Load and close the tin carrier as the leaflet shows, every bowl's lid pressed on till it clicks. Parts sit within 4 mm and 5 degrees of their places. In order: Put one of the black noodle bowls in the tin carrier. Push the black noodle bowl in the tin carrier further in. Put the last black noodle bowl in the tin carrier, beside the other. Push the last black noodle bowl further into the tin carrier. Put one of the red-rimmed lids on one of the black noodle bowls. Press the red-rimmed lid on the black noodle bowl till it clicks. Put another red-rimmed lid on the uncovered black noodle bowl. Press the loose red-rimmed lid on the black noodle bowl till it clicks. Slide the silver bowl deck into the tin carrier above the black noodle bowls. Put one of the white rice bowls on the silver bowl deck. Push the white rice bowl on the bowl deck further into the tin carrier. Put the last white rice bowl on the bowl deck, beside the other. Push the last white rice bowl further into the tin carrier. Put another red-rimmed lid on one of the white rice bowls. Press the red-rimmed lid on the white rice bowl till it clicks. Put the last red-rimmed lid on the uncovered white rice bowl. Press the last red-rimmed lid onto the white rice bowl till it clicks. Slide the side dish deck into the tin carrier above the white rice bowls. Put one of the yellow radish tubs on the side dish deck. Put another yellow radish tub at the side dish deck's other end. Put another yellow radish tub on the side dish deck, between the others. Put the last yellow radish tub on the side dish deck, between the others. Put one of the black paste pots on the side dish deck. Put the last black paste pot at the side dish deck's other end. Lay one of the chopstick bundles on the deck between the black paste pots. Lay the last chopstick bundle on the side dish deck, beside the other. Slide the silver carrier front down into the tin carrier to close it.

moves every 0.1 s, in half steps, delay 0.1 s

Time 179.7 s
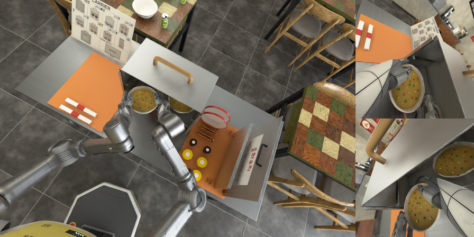C569 R490698345412530536547555569038t530605601i529655605m505664611r481657605e550711234 L489698345576529558563445445040t530396601i529346605m505334610r481342604e404725281

R499504528 L519504530r502505505
R505508542 L523508544
R507510548 L525510548m498506507r502505506
R505514540 L523514540r502505505
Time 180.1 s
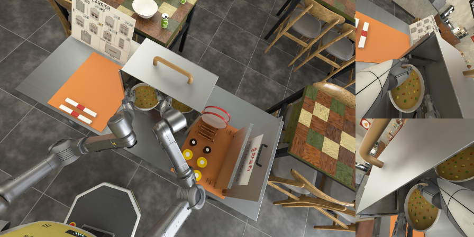C569 R493700352411529536546555569038t530605601i529655605m505664611r481656605e548710237 L492700352576529558563445445040t530396601i529346605m505333609r481344605e405723283

R500514526 L517514528e500490510
R496512514 L510512516m499506507
R496508508m499497504 L504506508
R500504504 L496504500r502504505
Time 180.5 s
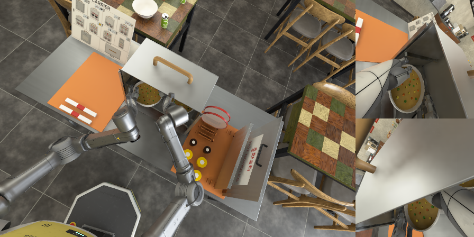C569 R496703358411529536546555569038t530605601i529655605m505664611r481656605e546709240 L494704358576529558563445445040t530396601i529346605m504333609r481345606e406721284

R506500498500500504500 L490500492500504496500m499506506r502504505
R508500484500502504500m499499502 L486500482500506496500r501503503
R507500468500504502500m499501500 L483500468500508498500m499506505
R503498450500508500500m499502499r501499502 L485502452500510498500m500501500r499499499e478522488
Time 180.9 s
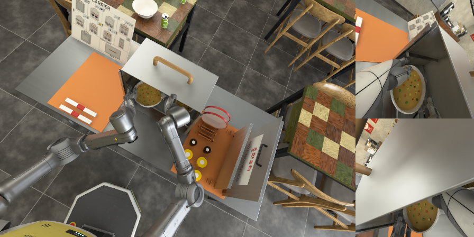C569 R498704356411528537546556569038t530605601i529655605m504663614r482652609e547710238 L492704356578528556561444443037t530396601i529346605m504339615r483349610e404723283

R497500436500510500500m500502498r500500501 L487500442500512498500m501496496r499496496e480522486
R493502432500512500500m501503496 L489502440498512500500m501494494r499496495e480524484
R485504436498514500500m501501498r498503496 L489502442498516500500m501495496e482522486
R473504446492518502500m501503496 L487502450494522502500m500498498r499498498e476518492
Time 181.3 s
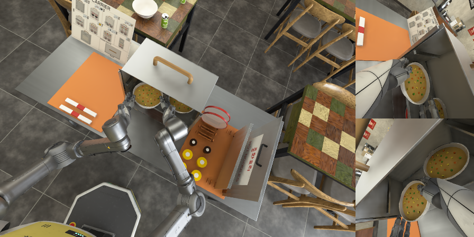C569 R498705344415528545552556564039t530605601i529655605m504665612r483652611e550715229 L490705344582528549556444439039t530396601i529346605m505336612r482345606e399728280

R457504457488522502500m500502497r499504495 L483502460488528502500e472512501
R441502465484526502500m500504495 L481502466484532502500e470504507
R431502469482528504500m500502497 L479502472482534502500e468500511
R432502475482530504500m500504495 L482502476482536504500e468494517
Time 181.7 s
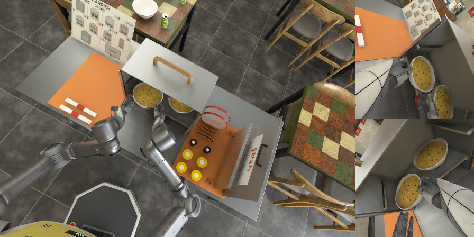C569 R490706336423531556561562549039t530605601i529655604m505664612r481656605e546721226 L488706335590532529544439434039t530396601i529346605m505335611r481343605e394732279

R440504483484526502500m500502497 L488504480482532504500e465484529
R454506499488520502500m500503496 L498506492488524502500e469478533
R470508513492512502500 L506506508492514502500e479476528
R491506528m500504495 L512504522496508502500e496478522
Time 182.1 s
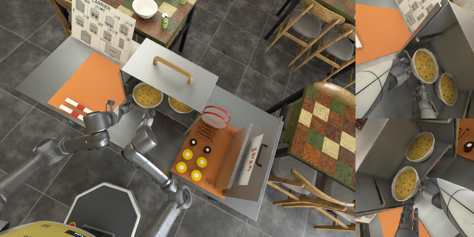C569 R480708334433536565567567531039t530605601i529655605m505664613r481657605e537724234 L487708331593536508532432433039t530396601i529346605m505335610r481343605e387729283

R503500536m500503496 L517500532e508480518
R511500538 L517500536e512482516
R511498540m500503497 L517498538e512480514
R509498540m500502497 L515498538i501500500e512480514
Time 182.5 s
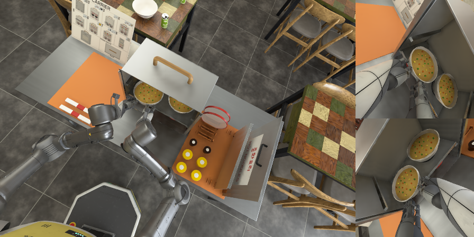C569 R481708342434536565567568530039t530605601i529655604m505665612r481657605e534723238 L491708338593537505531432434039t530396601i528345605m505335610r481343605e388726287

R509496538m500503496 L515498536e510478516
R509496536m500499501 L513496534i501500500e500470526
R511498532 L513498532e493466530
R509498528 L509498530e496472522
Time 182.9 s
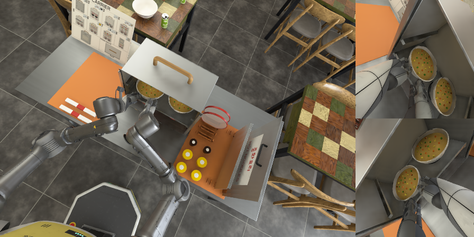C569 R483708350433536565567568530040t530605601i529655604m505667609r481657605e533719242 L494708346593537505531432434040t530396601i529345604m505335610r481343605e389721291

R506496524 L506498524e504482512
R506496518 L506496518
R504498512 L504496512
hold
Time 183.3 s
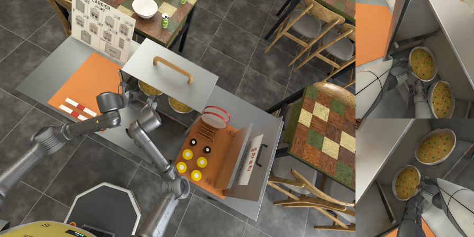C569 R485708355434536565567568530040t530605601i529655604m505666610r481657605e533717245 L496708351593537505531432434040t530396601i528345604m505335610r481343605e389717294

R498496494 L498498494
R492496482500500498500 L492498482i501501501
R490498474 L489498472
R487498472 L487496472
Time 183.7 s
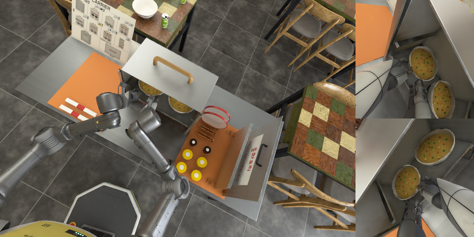C569 R484708354434537565567568530040t530605601i529655604m505666610r481657605e533718245 L495708350593537505531432434040t530396601i529345604m505335610r481343605e389717294

R490498476 L490498476
R494498486
hold
hold
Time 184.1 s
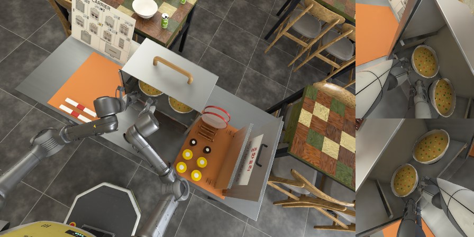C569 R483708350434537566567568530040t530605601i529655605m505666610r481657605e533719243 L494708346593537505531432433039t530396601i529346605m505335610r481343605e388719292

hold
R498498498 L498498496
Re504494502
R496498498
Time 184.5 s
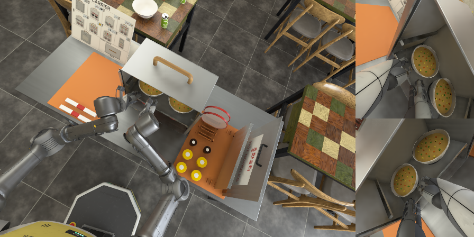C569 R483708350434537565567568530040t530605601i529655605m505666610r481657605e533719243 L494708346593537505531432433039t530396601i529346605m505335610r481343605e388719292

hold
hold
hold
R494498488 L496496488
R492496476 L492494474
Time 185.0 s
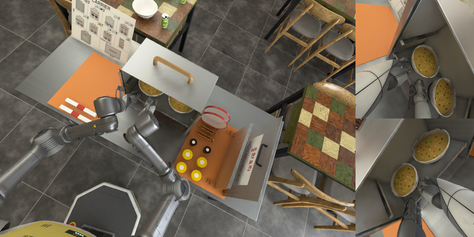C569 R483708350434537565567568530040t530605601i529655605m505666610r481657605e533719243 L494708346593537505531432433039t530396601i529346605m505335610r481343605e388719292

R487490458 L485488456e490510494
R487482444502500500500 L479482446502500500500e486514492
R493474434506500498500 L467474443508498498500e478518490
R503468430512498496500 L457468445512496496500e470522487
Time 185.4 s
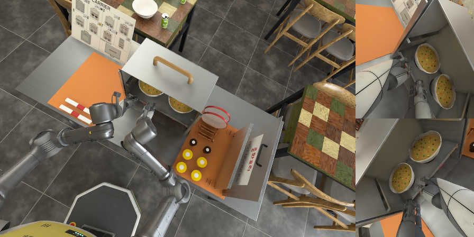C569 R481706341434536566567567531040t530605601i529655605m505666610r481657605e534721240 L491706337593536506531433433039t530396601i529346605m505335610r481343605e386722291

R515464432518498494500 L443464457518496494500e460522487
R523462438522498492500 L439462469522496492500e454522487
R523468452520498494500 L446470481520496492500e456518491
R519476468516498496500 L460478489514496494500e466512493
